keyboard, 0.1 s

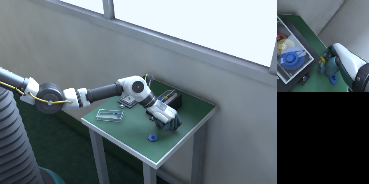R 68 847 912, 6 100 -3, 93 -7 -36, 9, tips 18 30 106, 18 64 108, 7 43 74, -10 40 66, -21 39 59. Base. Camera 1649, -3 59 81, 100 5 0

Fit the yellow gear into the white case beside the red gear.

> x7
